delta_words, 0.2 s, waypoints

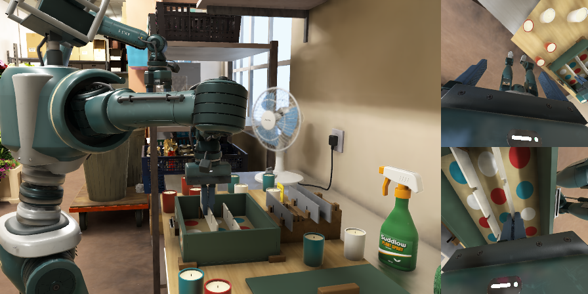R -30 316 918, 0 100 0, -98 0 -19, 3. L -213 76 1297, 0 100 0, 62 0 -79, 110. Base. Camera 407, 0 16 99, 100 -1 0

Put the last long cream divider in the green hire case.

R down 5 close 3 L right 0
